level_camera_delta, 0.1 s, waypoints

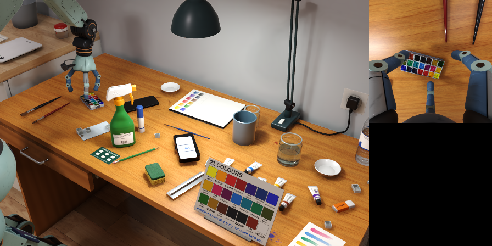R -409 816 1458, -11 98 -15, -33 11 94, 96, tips 0 -56 146, 48 28 146, -48 28 147. Base. Camera 1615, -1 56 83, 100 1 0

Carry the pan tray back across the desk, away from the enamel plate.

R508501492508515493501t500500500i500500500m499500500 B500500500
